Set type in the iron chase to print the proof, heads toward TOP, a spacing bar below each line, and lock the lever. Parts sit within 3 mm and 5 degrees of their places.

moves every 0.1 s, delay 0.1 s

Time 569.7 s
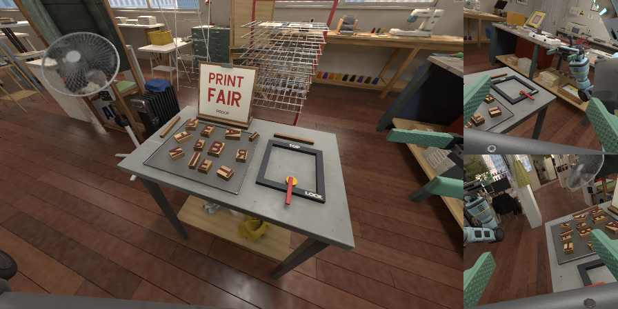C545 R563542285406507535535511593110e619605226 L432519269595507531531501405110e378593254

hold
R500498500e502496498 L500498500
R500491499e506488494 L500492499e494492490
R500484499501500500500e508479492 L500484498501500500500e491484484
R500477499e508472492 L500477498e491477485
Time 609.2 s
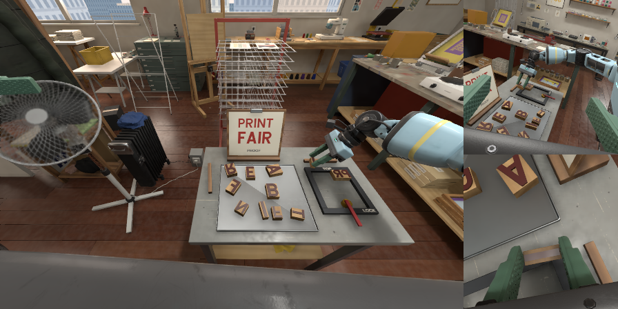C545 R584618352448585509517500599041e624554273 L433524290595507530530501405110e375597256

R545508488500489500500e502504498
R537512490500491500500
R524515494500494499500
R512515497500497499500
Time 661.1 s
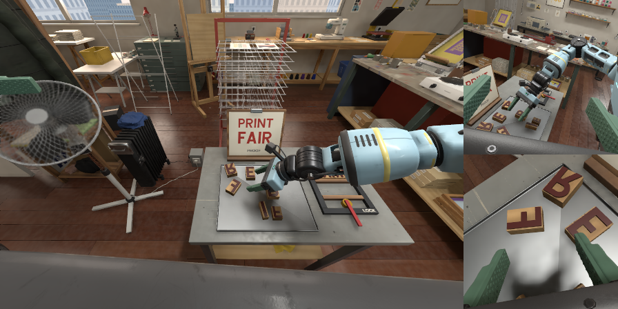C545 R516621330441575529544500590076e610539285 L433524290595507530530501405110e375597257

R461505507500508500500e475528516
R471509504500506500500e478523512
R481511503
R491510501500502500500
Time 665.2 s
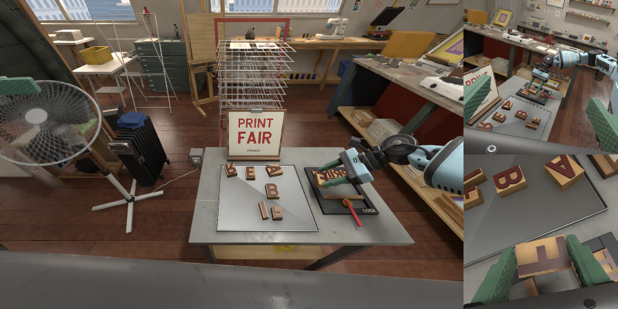C545 R584618331434575512517500599058e637553254 L433524290595507530530501405110e375597256

R552504499500492499500
R551506499500493499500
R547507500500494500500
R541510499500494500500
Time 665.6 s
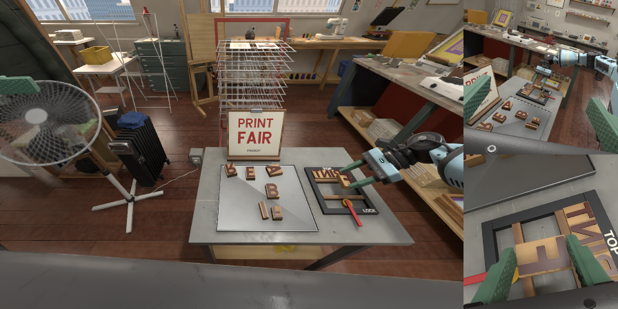C545 R607620330434575504506500600058e637555254 L433524290595507530530501405110e375597256

R529512500e492505514
R515514500500498499500
R506511500
R502506500
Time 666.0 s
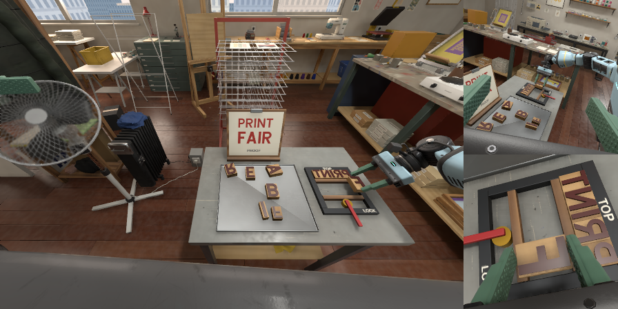C545 R617625330434575501501500600058e634558259 L433524290595507530530501405110e375597256

hold
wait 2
R500502501
R500504502500499500500
R500505502
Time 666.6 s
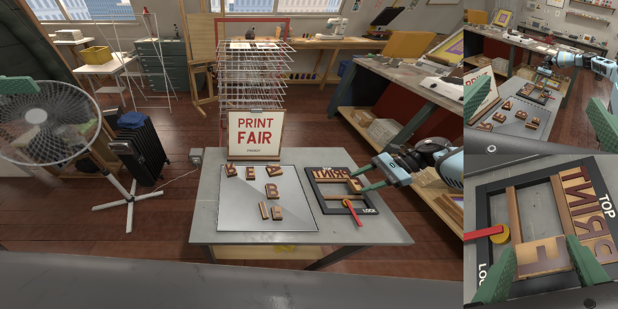C545 R618626330434575501501500600058e633559260 L433524290595507530530501405110e375597256

R499505501
R500505500
R500506499
R500506500
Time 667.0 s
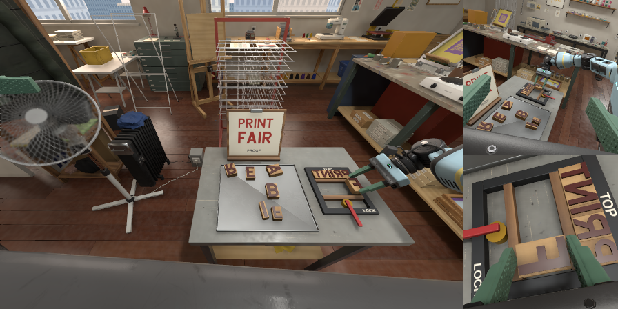C545 R617628331434575500500500600058e632561261 L433524290595507530530501405110e375597256

R501505500
R501505500
R501505500
R501505500
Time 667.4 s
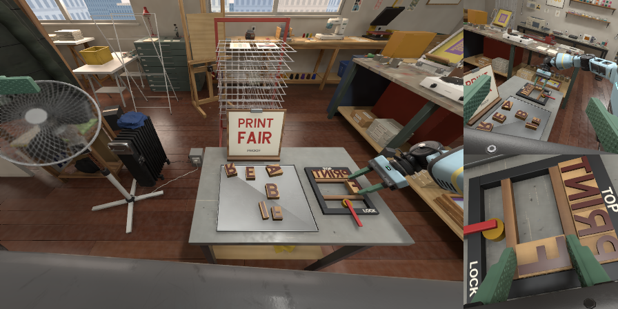C545 R618630331434575500500500600058e631562262 L433524290595507530530501405110e375597256

R501505500
R501504500
R501503500
hold
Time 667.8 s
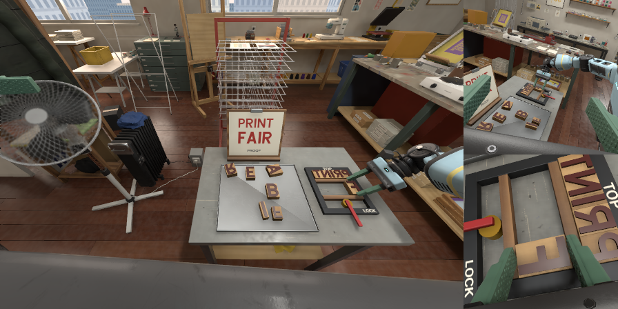C545 R618632331434575500500500600058e631563263 L433524290595507530530501405110e375597256

hold
R501501500500500500510
R501501500500500500505
hold
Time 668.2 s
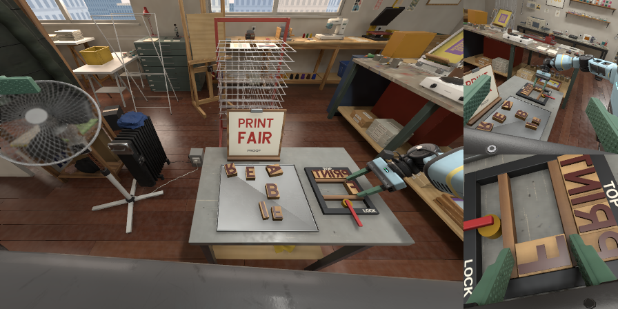C545 R618633331434575500501500600068e631563263 L433524290595507530530501405110e375597256

hold
R499494500
R499484500
R494477502500503500500
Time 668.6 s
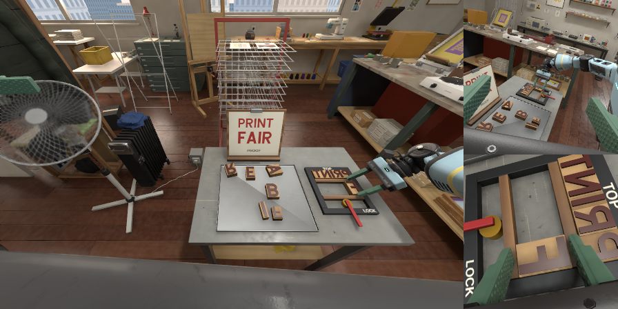C545 R618631331434575500501500600063e631563263 L433524290595507530530501405110e375597256

R484476505500509500500
R474480509500514500512
R468487511500517500500
R466493511500518500500
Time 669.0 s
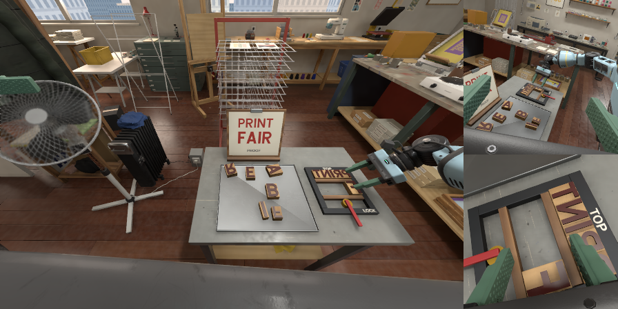C545 R610622334435575510515500599073e635557256 L433524290595507530530501405110e375597257

R466495511500519500500e506491489
R465496511500519501500e504491493
R465497512500519501500
R465500511500519500500
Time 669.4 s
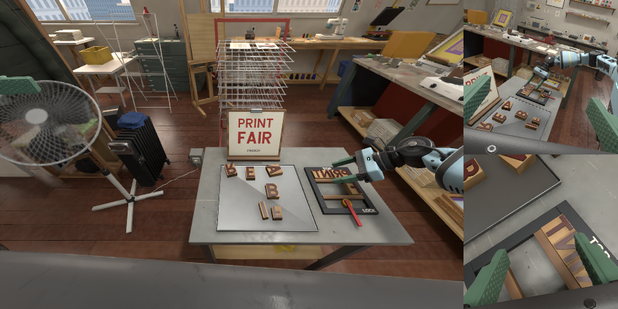C545 R595620338440575528542500591075e638554251 L433524290595507530530501405110e375597257

R465497512501519500500
R467499511500518500500
R470500510500516500500e492483516
R472500510500515500500e489477520
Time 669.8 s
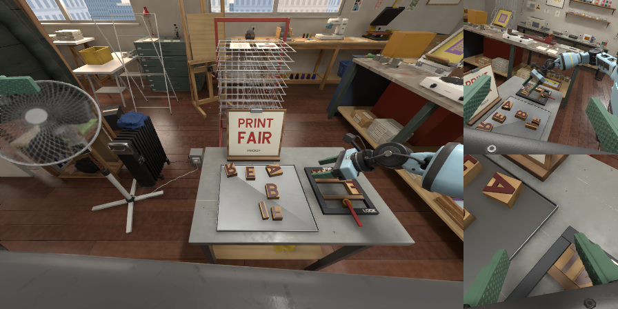C545 R580620343449575543565500576075e637550253 L433524290595507530530501405110e375597257

R476500509501513500500
R479501506500512500500
R481500505500511500500e489492515
R479501507500511500500e492507512
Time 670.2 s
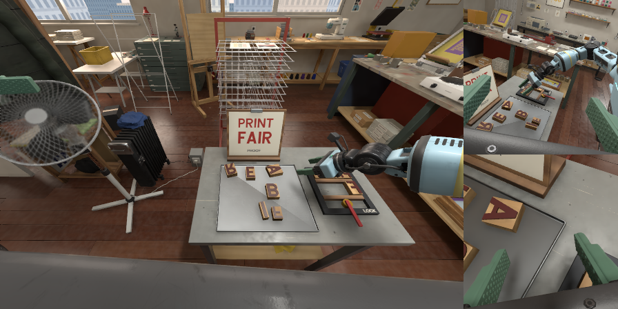C545 R570620346458574552577499563075e632541262 L433524290595507530530501405110e375597256

R475503508500514500500e493521512
R472504510500516500500e491528515
R470503511501517500500
R468504512501518500500
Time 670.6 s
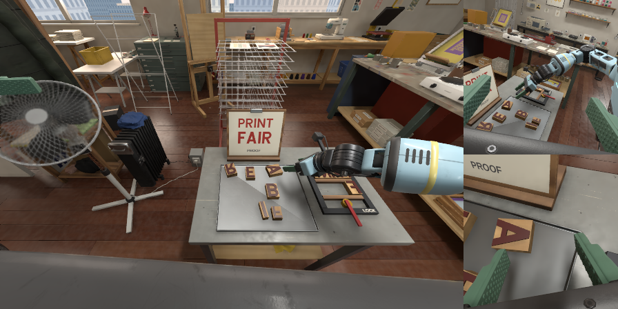C545 R559621350469575559588500547075e628548268 L433524290595507530530501405110e375597256

R470505511501517501500
R475508508500514501500
R483510505500510500500
R490511503501506500500
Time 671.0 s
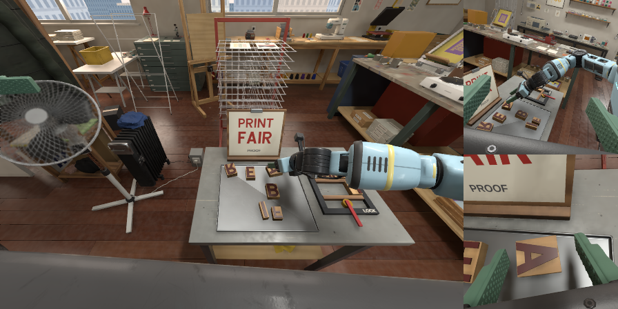C545 R547623354482574565597500526075e619557278 L433524290595507530530501405110e375597256

R495508501
hold
R500500500
hold
R500501500
R500504501
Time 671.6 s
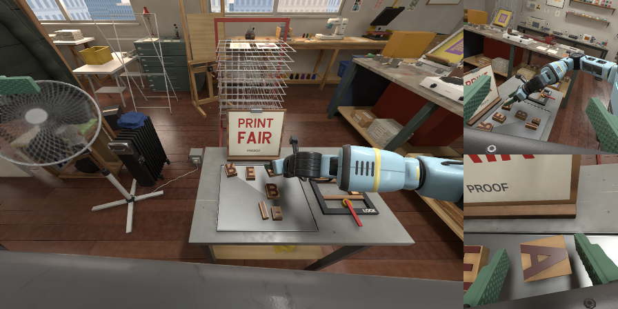C545 R545626355485573566597500522075e616560280 L433524290595507530530501405110e375597257

R500508501499500500500e497500503
R500509500
R500508500
R500507500
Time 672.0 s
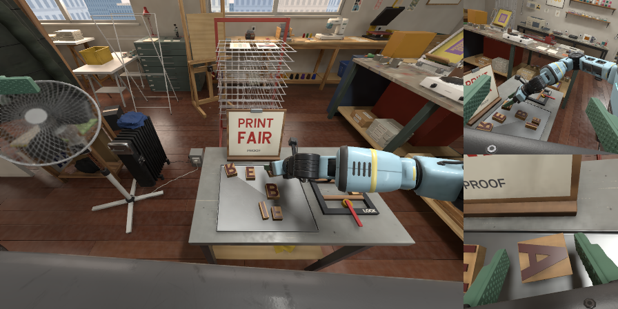C545 R545629355485574566597500522075e615560281 L433524290595507530530501405110e375597256

R500505500
hold
R500501500
R500500500500500500474
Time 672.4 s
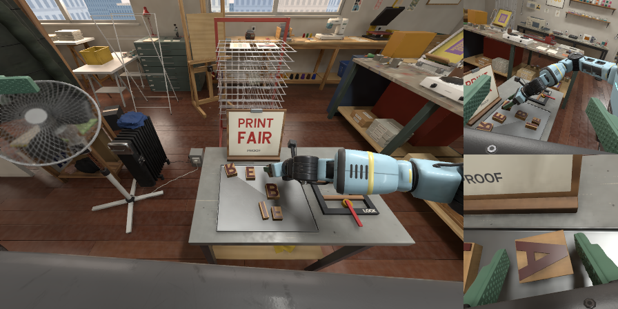C545 R545631355485574565597500522075e615562281 L433524290595507530530501405110e375596256

hold
R500500500
hold
hold
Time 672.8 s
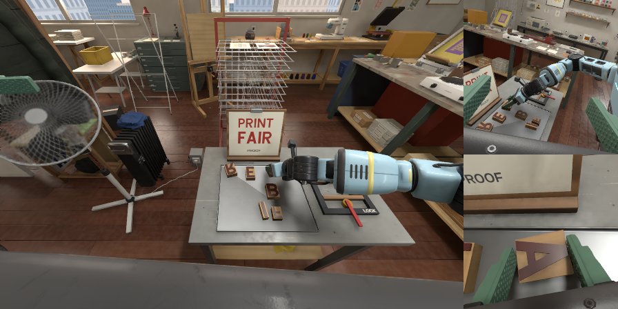C545 R545631355485574565597500522058e615562281 L433524290595507530530501405110e375596256

hold
R500489500
R501478500500499500500
R509472497500495500500
R518475493500489500500e522477482
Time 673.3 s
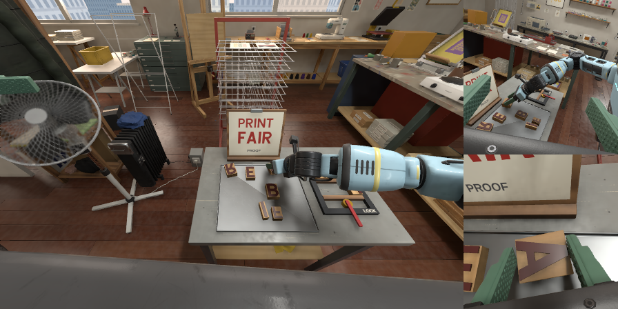C545 R547623354483574565597500525058e618558279 L433524290595507530530501405110e375596256

R525481490500484500500e526476476
R528489489500482500500e526479473
R530495488499481500500
R529496489499481500500
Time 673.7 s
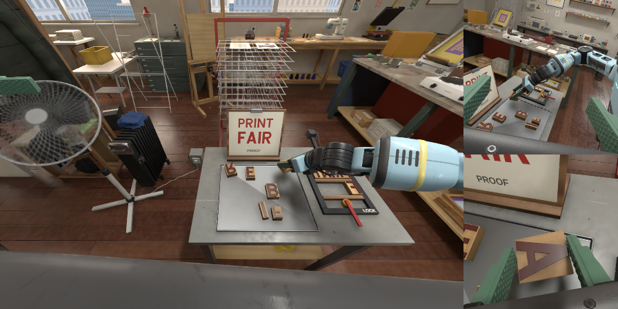C545 R557618350470574560589500546058e626550271 L433524290595507530530501405110e375597256

R526497490500484500500e511479483
R522498492500486500500
R520498493500487500500
R520500492500487500500e513514481
